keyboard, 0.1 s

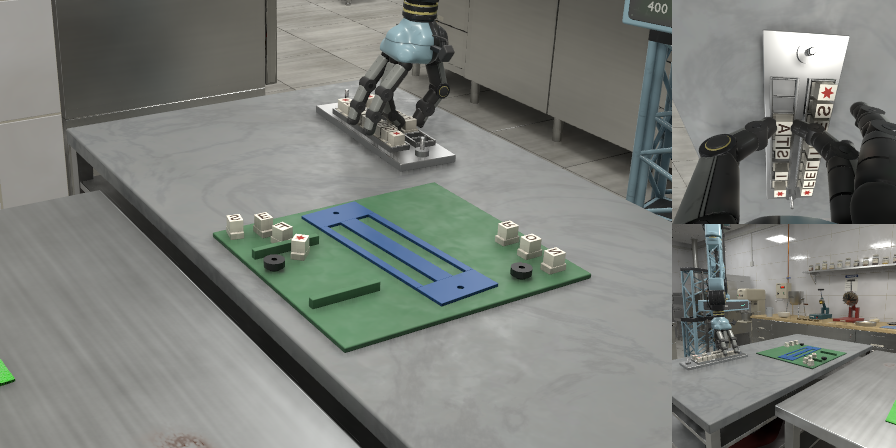R 143 649 1850, -5 100 -3, -90 -6 -44, 16, tips 0 -21 175, 30 95 176, 0 18 177, -30 94 176. Camera 702, 1 42 91, 100 -2 0

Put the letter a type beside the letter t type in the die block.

> a1 f1 x15
